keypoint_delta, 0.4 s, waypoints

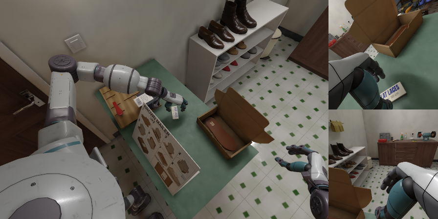R 467 706 166, -25 82 52, 84 -8 53, 50, tips 21 23 153, 30 93 154, 6 93 154. L 10 877 515, 1 100 1, -100 1 -6, 63, tips 21 -16 153, 30 -100 155, 5 -100 154. Base. Camera 1735, -6 86 51, 100 7 0

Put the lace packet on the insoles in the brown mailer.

R500500500505501503497501498t500500500i500499500m500500499 L496526497495501500504501501t500501500i500499500m500499500 B500500500
